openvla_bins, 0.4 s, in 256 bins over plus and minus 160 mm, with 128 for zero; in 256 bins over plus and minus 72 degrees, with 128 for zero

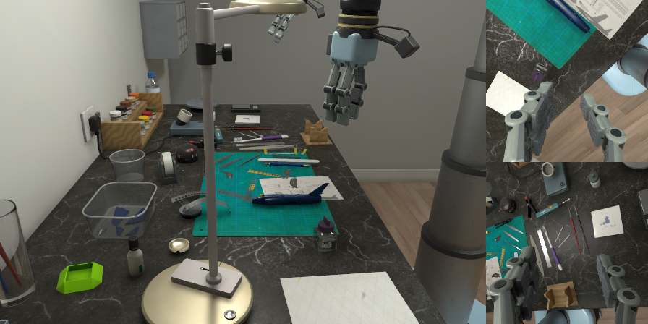R 107 -406 1289, -48 87 11, 16 -4 99, 65. L 183 -83 711, -3 92 40, 76 -24 60, 32. Camera 437, 0 -92 -40

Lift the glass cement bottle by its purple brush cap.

94 123 72 132 87 163 159 112 163 95 128 142 132 79
